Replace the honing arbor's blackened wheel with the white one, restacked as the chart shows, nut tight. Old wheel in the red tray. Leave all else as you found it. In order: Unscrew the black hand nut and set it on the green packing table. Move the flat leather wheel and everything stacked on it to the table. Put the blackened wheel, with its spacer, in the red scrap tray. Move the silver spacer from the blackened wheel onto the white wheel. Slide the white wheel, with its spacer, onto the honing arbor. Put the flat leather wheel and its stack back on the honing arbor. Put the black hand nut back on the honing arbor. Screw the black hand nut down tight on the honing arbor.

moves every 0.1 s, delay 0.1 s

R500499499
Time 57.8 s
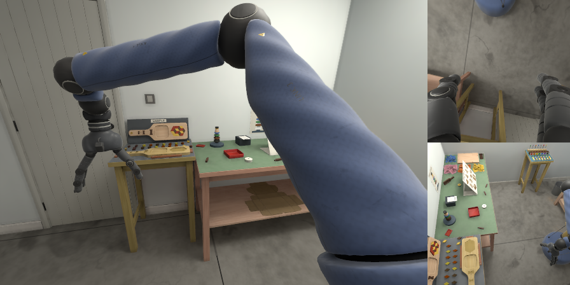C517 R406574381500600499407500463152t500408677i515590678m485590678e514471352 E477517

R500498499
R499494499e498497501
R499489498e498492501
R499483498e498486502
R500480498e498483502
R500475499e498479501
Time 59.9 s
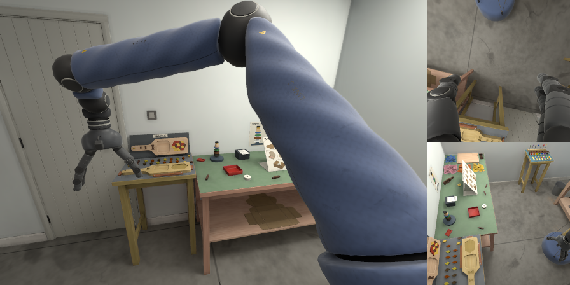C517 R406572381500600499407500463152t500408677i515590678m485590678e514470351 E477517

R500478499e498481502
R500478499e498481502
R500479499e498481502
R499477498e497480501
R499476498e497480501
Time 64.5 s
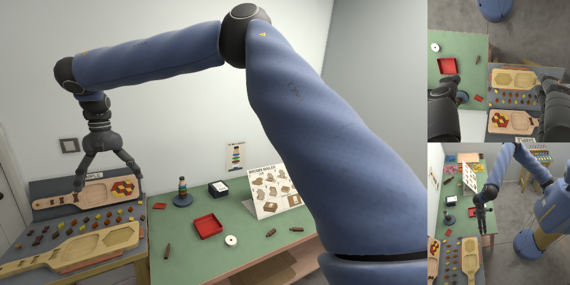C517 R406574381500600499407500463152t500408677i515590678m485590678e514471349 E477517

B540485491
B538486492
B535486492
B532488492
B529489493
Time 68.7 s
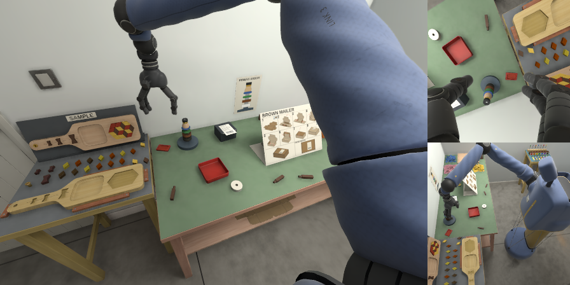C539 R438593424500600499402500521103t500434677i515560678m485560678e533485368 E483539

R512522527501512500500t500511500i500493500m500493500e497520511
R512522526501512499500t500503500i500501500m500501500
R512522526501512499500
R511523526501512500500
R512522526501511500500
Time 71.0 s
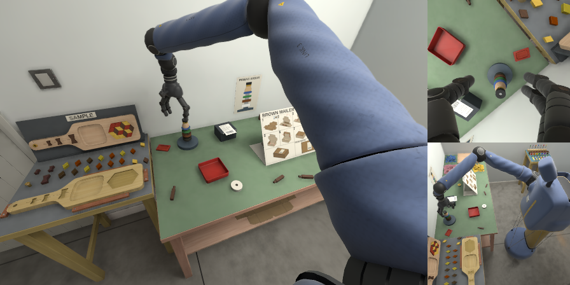C539 R448611446500600500416500554098t500439677i515559678m485559678e533501376 E483539

R504504509500516500500t500511500i500488500m500488500e494511504
R503504509500516500500t500508500i500488500m500488500
R503502509501516500500t500506500i500488500m500488500
R503502509501516500500t500511500i500489500m500489500
R503503509500516500500t500511500i500495500m500495500
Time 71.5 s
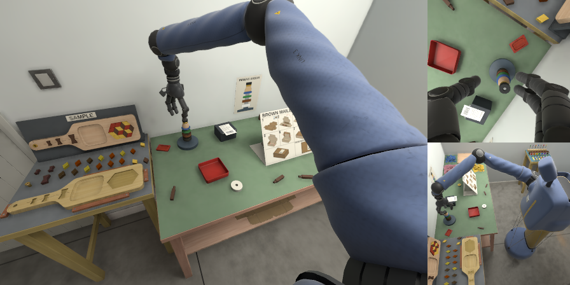C539 R451614452500600500437500578060t500456677i515539678m485539678e532505378 E483539

R503503509500516500500t500501500i500499500m500499500
R503503509500516500500t500505499i500493499m500493499
R504503509501516500500t500503500i500498500m500498500
R504504508501516500500t500508499i500495499m500495499
R503504508500516500500t500501500i500501500m500501500e490508501
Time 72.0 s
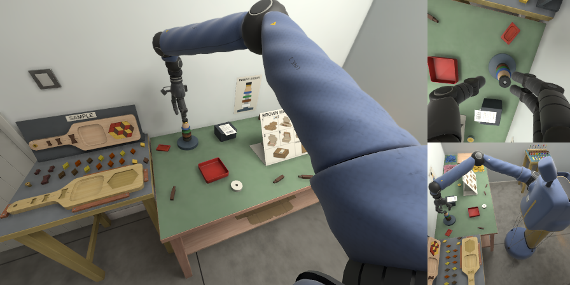C539 R453616457500600500460500592050t500463676i515535678m485535678e531511380 E483539

R503504508500517500500e487503499
R502505508501518500500e489507501
R502507506501519500500e494513503
R503509505500519500500
R503511504500519500500
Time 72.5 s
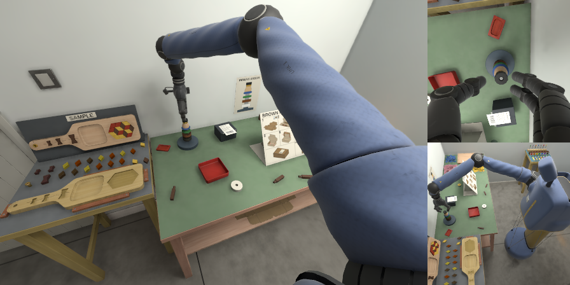C539 R455620462500600500492500600051t500462676i515536678m485536678e529514381 E483539

R501513503500519500500
R500512502501517500500
R499510499501514500500
R500505498501508500500
R500501498500503500500
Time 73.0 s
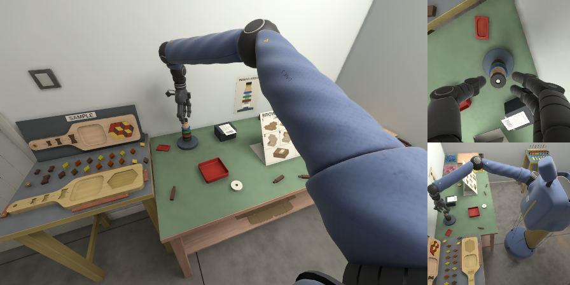C539 R455626463500600500519500598051t500462676i515536678m485536678e530520382 E483539

hold
hold
hold
R499501497
R499503496t500503500i500497500m500497500
R499502497t500504500i500496500m500496500
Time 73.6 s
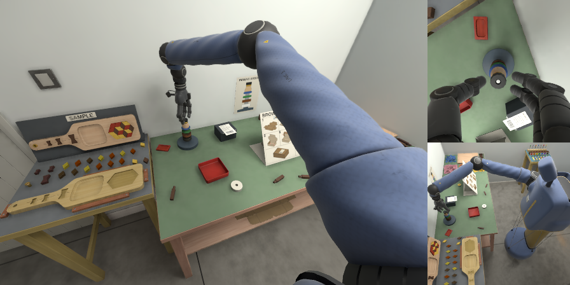C539 R455627463500600500520500598051t500462676i515536678m485536678e530521383 E483539

hold
Rt500504500i500496500m500496500
Rt500504500i500496500m500496500
Rt500504501i500496501m500496501
Rt500504501i500496501m500496501
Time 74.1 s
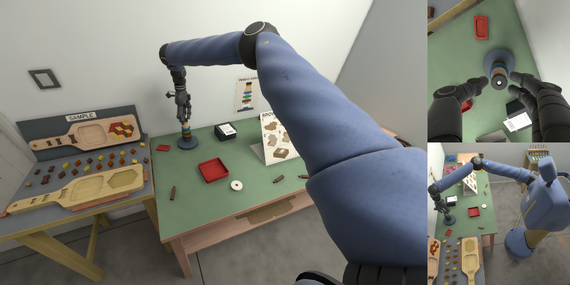C539 R455628462500600500519500598038t500469676i515530678m485530678e530521383 E483539

Rt500504500i500496500m500496500
Rt500506500i500494500m500494500
Rt500506500i500494500m500494500
Rt500502500i500495500m500495500
Rt500499500i500494500m500498500
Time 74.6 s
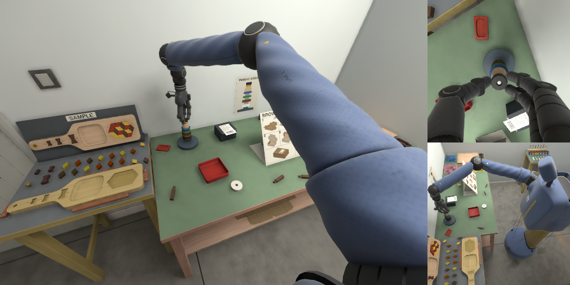C539 R455628462500600500519500598026t500474677i515522679m485523679e530521383 E483539

Rt500508497i500495498m500495498
Rt500521492i500487495m500486495
Rt500530487i500480492m500479492
Rt500528488i500480492
R500499499t500528488m500479492
R500505499t500530486i500477491m500477491
R500510499500499500500t500531485i500477490m500476490
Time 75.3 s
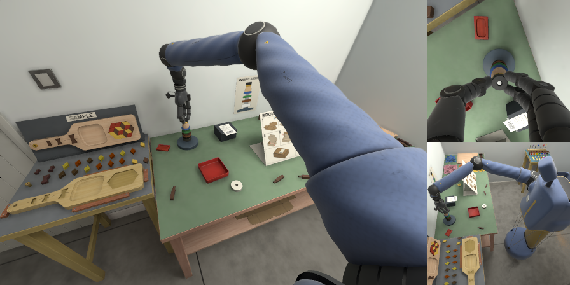C539 R455628462500600500519500598021t500477676i515520678m485521678e530522383 E483539

R500510499500492500500
R500510499500484499500
R500509499500480499500e492501499
R500509499500479499500e493498498
R500509499499478500500
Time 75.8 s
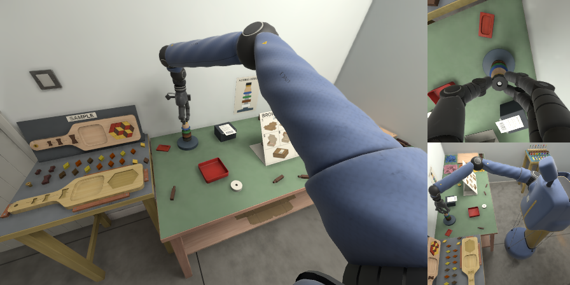C539 R455629463500600501498499600021t500477676i515520677m485520677e528520383 E483539

R500509499499478500500
R500508499500478500500
R500507499500479500500
R500504499500479500500
R500501499500480499500
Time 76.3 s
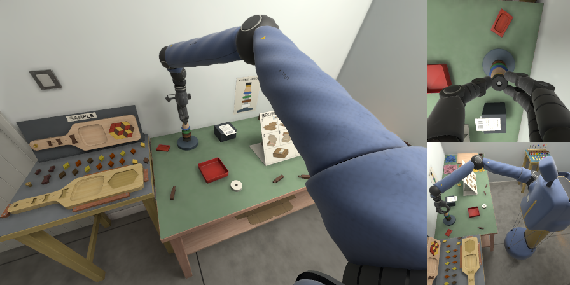C539 R455629463500600500462500593021t500477676i515520677m485520677e528517382 E483539

R500501499500487499500
hold
hold
R500500499500478500500t500529487i500479492m500479492e493495497
R500500499500456500500t500524490i500483494m500483494
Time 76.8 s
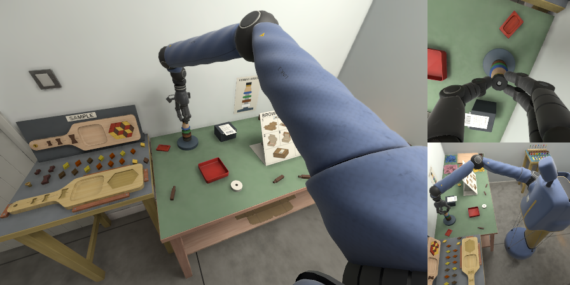C539 R455628463500600500440500580021t500477676i515520677m485520677e527514381 E483539

R500500499500446500500t500519493i500487496m500487496e488486493
R499500500500446500500t500516495i500489497m500489497
R499500500500446500500t500514495i500491497m500490497
R499500500500446500500t500513496i500492498m500492498e485487492
R499500500500447500500t500512497i500493498m500493498
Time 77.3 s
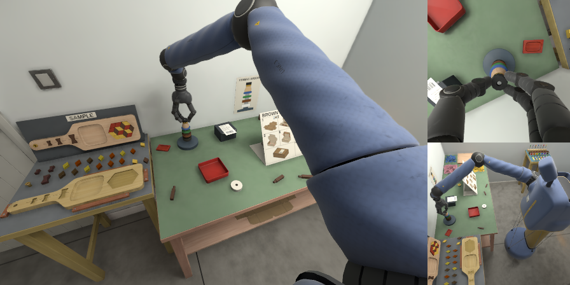C539 R455628463500600500400500506022t500476676i515521678m485521678e522504376 E483539

R499500499500449499500t500511497e488495495
R499501499500451500500t500511497i500493498m500494498e493502499
R499501499500451500500t500510497
R499500499500450500500i500494498
R498500499500450500500
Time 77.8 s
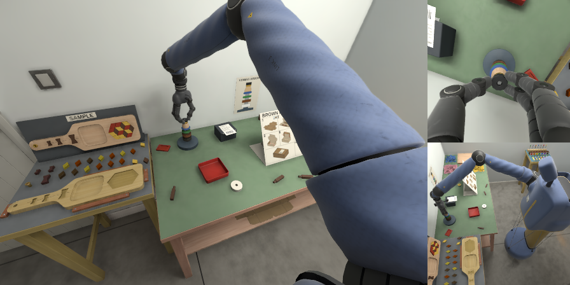C539 R455628463500600500433500425023t500476677i515521678m485521678e519501374 E483539

R498501499500451500500t500509497
R498500499500451500500
R498500498500451500500
R498501498500450500500
R498500498501450500500
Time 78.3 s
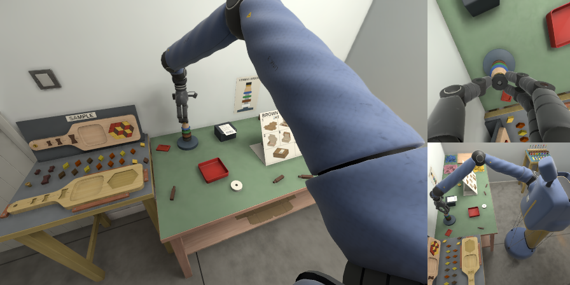C539 R455628463500600500516500401023t500476677i515522678m485522678e519501374 E483539

R498500498501451500500
R499500498500451499500
R499501497500451499500
R499501497500451500500
R499500497500450500500
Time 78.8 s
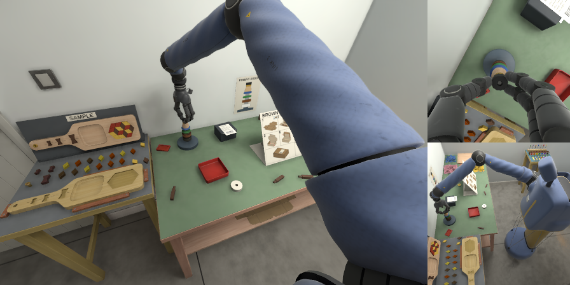C539 R455628463500600500586500449023t500476676i515522678m485522678e519501374 E483539

R499500497500450500500
R499500497500450499500
R500500498500451499500
R500500498499451500500
R500500498499451500500
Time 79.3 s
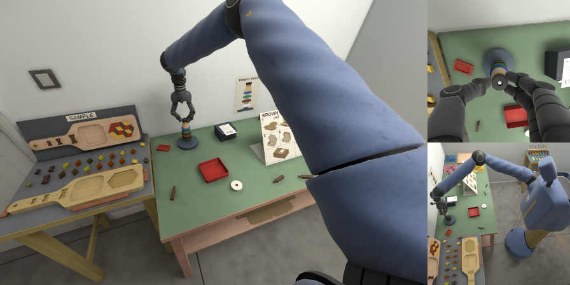C539 R455628463500600500594500535023t500476676i515522678m485522678e519501374 E483539

R500499498500454500500t500506498i500495498m500495498e499509504
R500498498500470500500t500502500i500498500m500498500
R500498498500488500500t500499500i500501500m500501500e500509504
Rt500498500i500502500m500502500
R500499499500504500500t500497500i500503500m500503500
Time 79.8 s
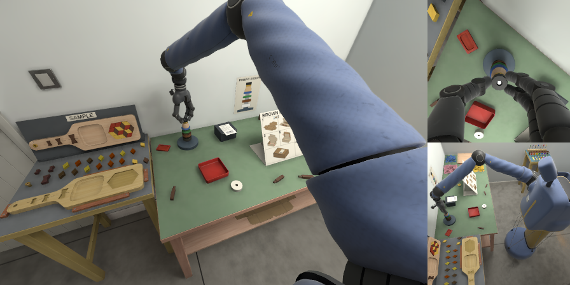C539 R455628462500600500563500578026t500475677i515523678m485523678e521502374 E483539

R499499499500522500500t500496500i500505500m500505500
R499498499500541500500t500495500i500506500m500506500
R500499499500551500500t500497500m500504500
R500499499500553500500
R499499498500553500500
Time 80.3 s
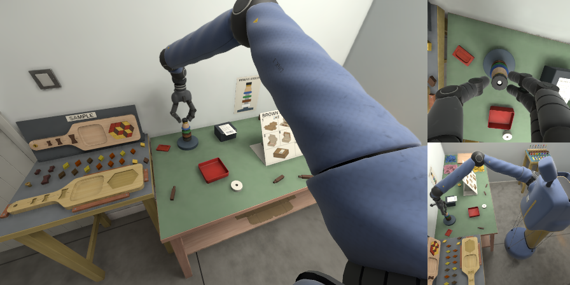C539 R455628463500600500596501530037t500469677i515529678m485529678e525508378 E483539

R499499498500554499500
R499499499500554499500
R499499499500553500500
R500499499501553500500
R501499498501553500500
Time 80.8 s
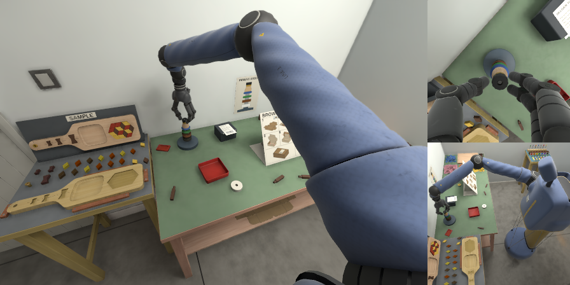C539 R455628463500600500578500438038t500469677i515530678m485529678e529518382 E483539

R500499498500553500500
R499499499500553500500
R499499499500553500500
R500499498500553500500
R501498498500553500500
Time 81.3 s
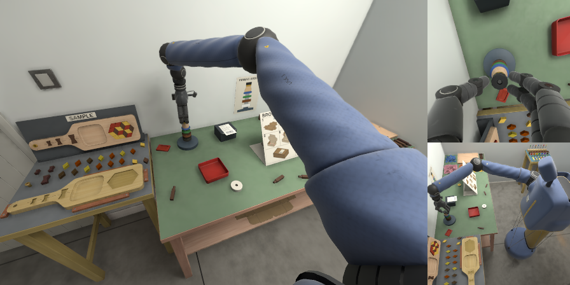C539 R455628463500600500493500400038t500469677i515530678m485529678e531527384 E483539

R500499498500551500500e494514502
R500499498500550500500
R499499497500549500500e493509501
R500499498500549500500e493505500
R499498498500548500500e493502499
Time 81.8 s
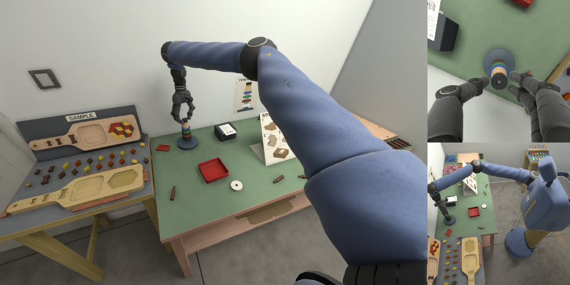C539 R455628463500600500416500445038t500469677i515530678m485529678e531530385 E483539

R500498498500548500500e494502499
R500498497501548500500
R500498498501549500500e494506501
R499499498500549500500e493503499
R499498498500548500500e492502499
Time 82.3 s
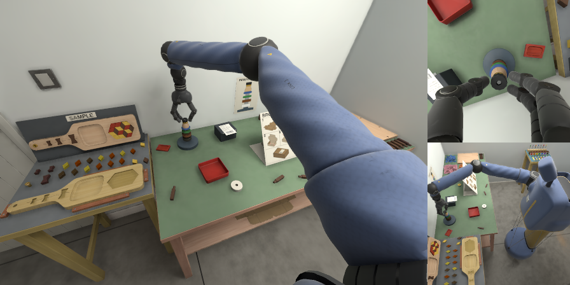C539 R455628463500600500405500530038t500469677i515530678m485529678e531530385 E483539

R499498497500548500500e493505500
R499498498500549500500e494504499
R499499498501549500500e495502499
R499499498501548500500e495505500
R499498498500548501500e496504500
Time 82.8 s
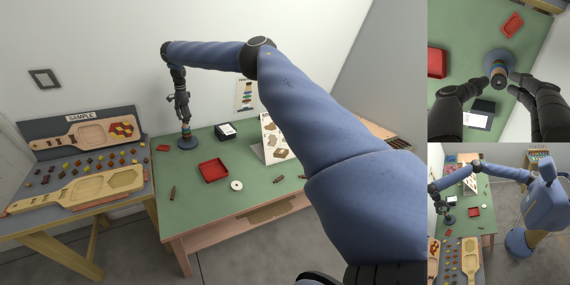C539 R455628462501600500462500593038t500469677i515530678m485529678e531530385 E483539

R499499498500549501500e494503500
R500498498500538500500
R499499498500519500500
hold
hold
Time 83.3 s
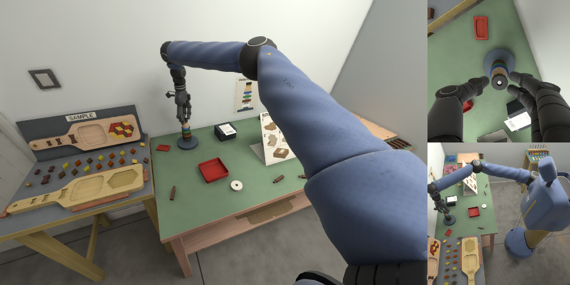C539 R455628462500600500522500597038t500469677i515530678m485529678e531530385 E483539

hold
hold
R500498498t500506500i500495500m500495500e494499499
R500498498501499500500e494496499
R500497498501498500500t500506500i500495500m500495500
R500499498500498500500t500501500i500495500m500495500
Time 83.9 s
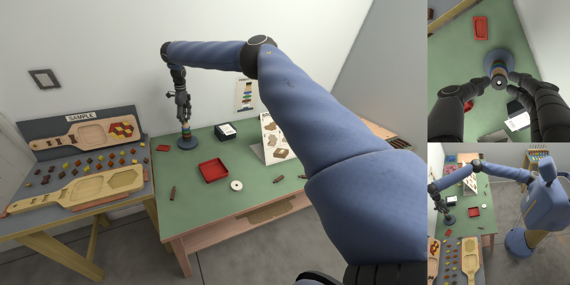C539 R455627462500600500521500598029t500474677i515526678m485525678e532528385 E483539

R500499498500498500500i500495500m500495500
R499499498500495499500i500495500m500495500
R500499498500478499500t500503499i500499500m500499500
R500500498500459500500t500506498i500498499m500498499
R500500498500449500500t500509497i500496498m500496498e494491497
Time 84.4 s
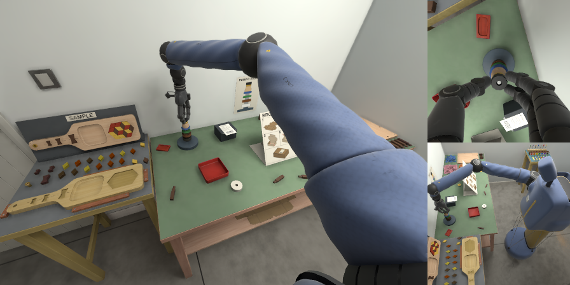C539 R455627462500600500498500600025t500474677i515522678m485522678e531527384 E483539

R500501498500447500500t500509497i500494498m500494498
R500500498499447499500
R500500499499447499500
R500500499500446500500e489488496
R500500499500445500500
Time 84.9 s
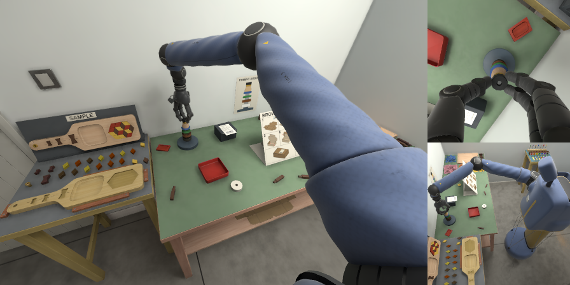C539 R455628462500600500417500556024t500475676i515522678m485521678e529519382 E483539

R500500499500444500500
R499500499500444500500e487488494
R499500499500444499500
R499500499500444499500
R499500499500444500500
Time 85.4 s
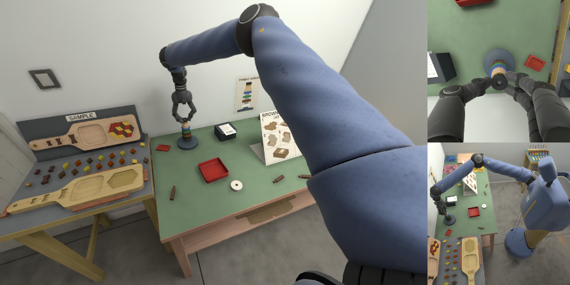C539 R455628463500600500413500450024t500475676i515521678m485521678e525509379 E483539

R499500499500445500500e486486492
R499500499500447500500
R498499498500449500500
R499500498500450500500e490497496
R499500498501451500500
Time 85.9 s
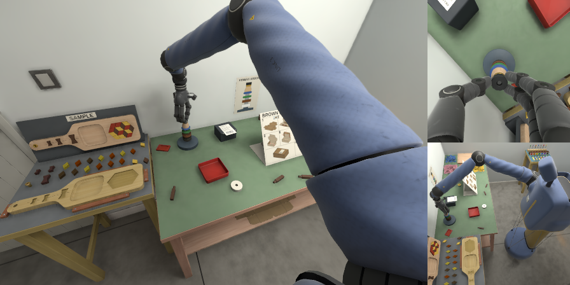C539 R455628463500600500481500402024t500475676i515521678m485521678e520502374 E483539

R499499498501452500500
R499499498500452500500
R499500498500452499500
R499500498500451499500
R499499498500450500500
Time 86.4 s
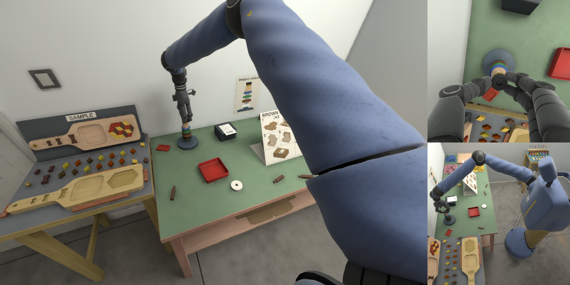C539 R455628463500600500564500423024t500475676i515521678m485521678e519500374 E483539

R499500498500450500500
R499500498500451500500
R499499497500452500500
R499500498500452500500
R500500498500451500500
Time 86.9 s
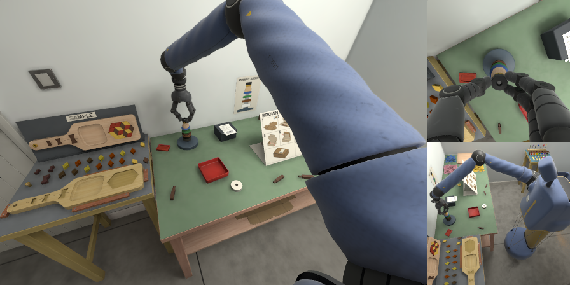C539 R455627463500600500600500502024t500475676i515521678m485521678e519500374 E483539

R500499497500451500500
R500498498500452500500t500507498
R500498498500466499500t500503499i500498499m500498499e499510504
R500498498500485500500t500499500i500501500m500501500
R500498498500497500500t500498500i500502500m500502500
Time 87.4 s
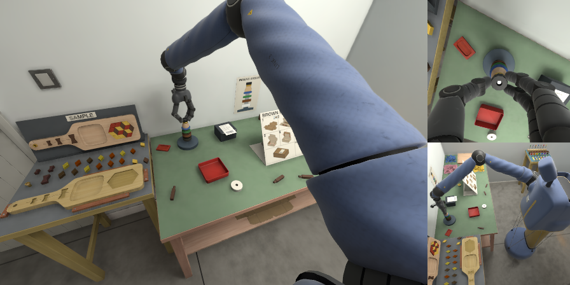C539 R455628462500600500572500569025t500475676i515522678m485522678e520501374 E483539

Rt500497500i500503500m500503500
R499498498500515500500t500497500i500504500m500504500
R499498499500536500500t500496500i500506500m500506500
R499498500501550500500t500498500
R499499499500554500500t500499500
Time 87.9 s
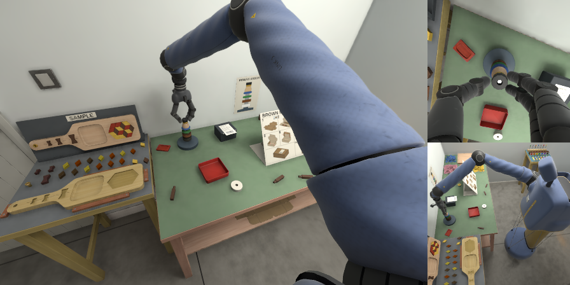C539 R455627463500600500591500542035t500470677i515528678m485527678e523505376 E483539

R499499499500554500500i500501500
R499499499500553500500
R499499499501553500500
R500499498500553500500
R500499498500553500500
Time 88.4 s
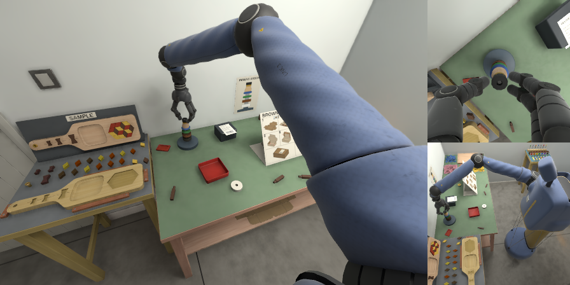C539 R455627463500600501586500448037t500470677i515529678m485529678e528515381 E483539

R500499499500553500500
R500499499500553500500
R500499498500553500500
R500498498500553500500
R500499498500553500500
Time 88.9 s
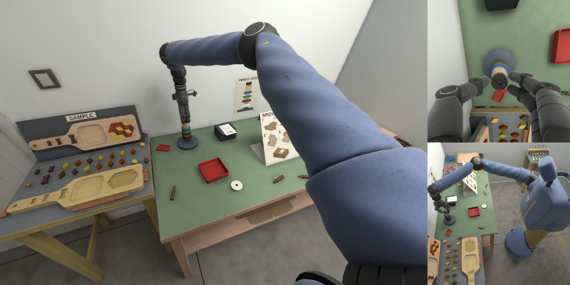C539 R455627463500600500506500400037t500470677i515529678m485529678e530524384 E483539

R500499498500553500500
R500499498500552500500
R499498498500550500500e494511501
R499499498500549500500
R499499497500548500500e493505500
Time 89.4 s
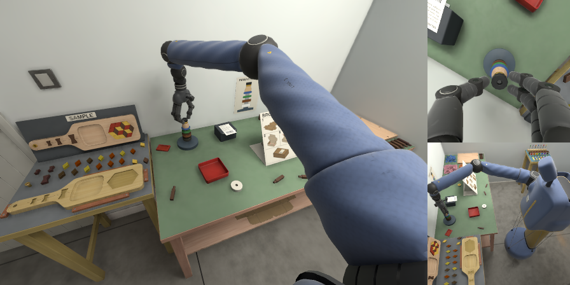C539 R455627463500600500423500436037t500470677i515529678m485529678e532530385 E483539

R500499497500548500500
R500497498501549500500e494502500
R500499498500549500500e493501499
R499498498500548500500
R499499497500548500500e494505500
